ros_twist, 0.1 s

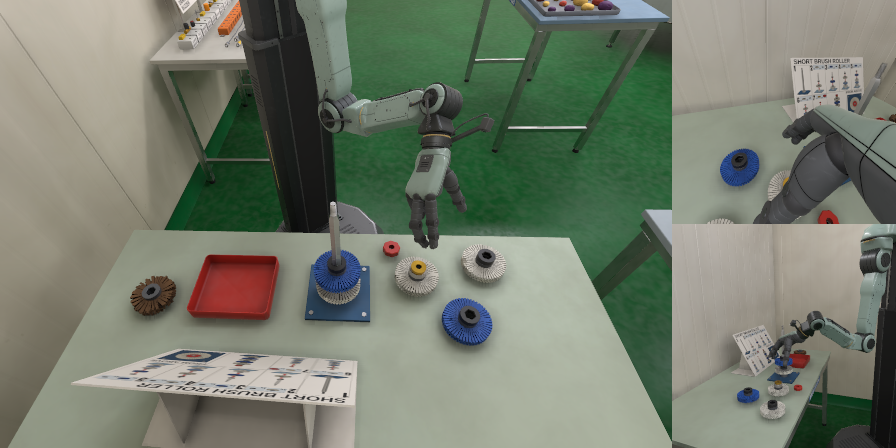R 590 -32 204, 49 9 -87, 19 -98 0, 115, tips 20 -13 147, 31 124 150, 8 126 150, -14 49 79. Base. Camera 867 -500 783, -55 36 -75, 58 81 -4

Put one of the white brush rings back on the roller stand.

twist: {linear: {x: 0.034, y: 0.163, z: -0.159}, angular: {x: 0.01, y: 0.01, z: 0.06}}
gripper: {position: 0.115}
thumb: {thumb_x: 0.000, thumb_y: 0.000, thumb_z: 0.000}
index: {index_x: 0.000, index_y: 0.000, index_z: 0.000}
middle: {middle_x: 0.000, middle_y: 0.000, middle_z: 0.000}
ring: {ring_x: 0.000, ring_y: 0.000, ring_z: 0.000}
cmd_vel: {linear: {x: 0.000, y: 0.000}, angular: {z: 0.00}}
